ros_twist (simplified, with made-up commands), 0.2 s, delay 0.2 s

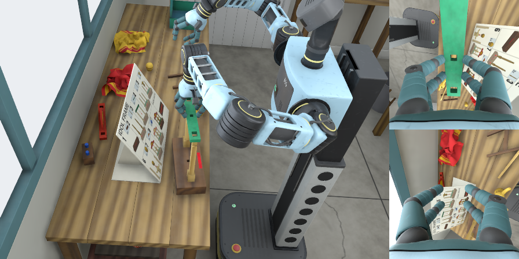R 473 -331 339, 55 0 -83, -82 -15 -55, 38, tips 18 -27 131, 19 27 131, -19 27 131, -19 -27 131. L 417 48 293, -2 -1 -100, 99 14 -2, 26, tips 19 20 130, 19 -22 131, -19 -22 131, -19 21 130. Base. Camera 437 928 1098, -3 -70 -71, -100 -3 7

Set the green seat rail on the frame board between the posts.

right_twist: {linear: {x: 0.000, y: 0.002, z: 0.001}, angular: {x: 0.00, y: 0.00, z: 0.00}}
right_gripper: {position: 0.038}
right_thumb: {thumb_x: 0.000, thumb_y: 0.000, thumb_z: 0.000}
right_index: {index_x: 0.000, index_y: 0.000, index_z: 0.000}
right_middle: {middle_x: 0.000, middle_y: 0.000, middle_z: 0.000}
right_ring: {ring_x: 0.000, ring_y: 0.000, ring_z: 0.000}
left_twist: {linear: {x: 0.000, y: 0.003, z: -0.016}, angular: {x: 0.00, y: 0.00, z: 0.00}}
left_gripper: {position: 0.011}
left_thumb: {thumb_x: 0.000, thumb_y: 0.000, thumb_z: 0.000}
left_index: {index_x: 0.000, index_y: 0.000, index_z: 0.000}
left_middle: {middle_x: 0.000, middle_y: 0.000, middle_z: 0.000}
left_ring: {ring_x: 0.000, ring_y: 0.000, ring_z: 0.000}
cmd_vel: {linear: {x: 0.000, y: 0.000}, angular: {z: 0.00}}
